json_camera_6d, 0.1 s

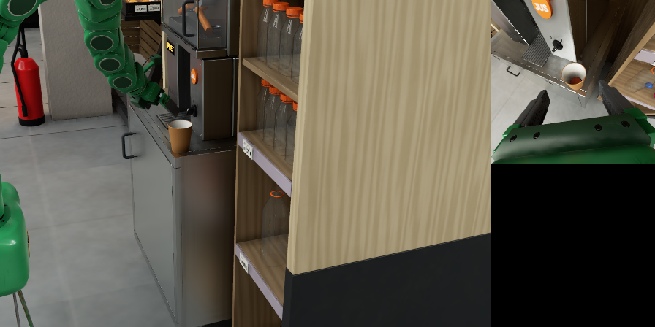R -245 -162 1804, 37 40 84, 83 25 -49, 94. Camera 1052, 3 -91 -42
{"arm": {"position": [-0.245, -0.162, 1.804], "rotation": [0.409, -0.881, 0.236, 0.833, 0.255, -0.491], "gripper": 0.094}}

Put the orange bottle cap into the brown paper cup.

{"arm": {"position": [-0.247, -0.161, 1.799], "rotation": [0.411, -0.879, 0.240, 0.832, 0.255, -0.492], "gripper": 0.094}}
